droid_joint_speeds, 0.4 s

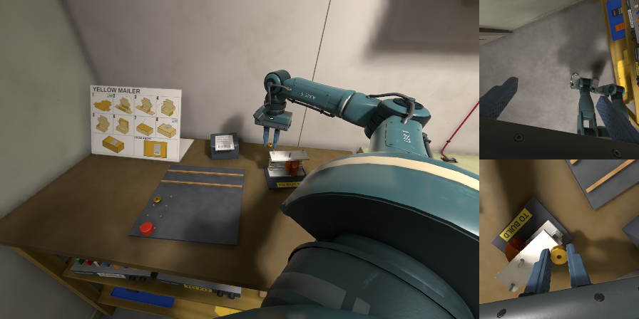R joints 69 86 -65 86 -91 95 -106, 386 -559 143, 0 1 -100, 97 26 0, 22. L joints -14 126 26 89 125 -98 14, 402 420 359, 0 0 -100, 0 -100 0, 110. Torso joints 378. Base. Head -48 37. Camera 87 -65 500, 53 -59 -60, -74 -67 0

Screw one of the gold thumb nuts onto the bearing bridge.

[-0.04, 0.05, -0.03, -0.04, 0.02, -0.07, -0.08, 0.89, 0.00, 0.00, 0.00, 0.00, 0.00, 0.00, 0.00, 0.00, 0.000, 0.000, 0.000, 0.000, 0.00, 0.00]
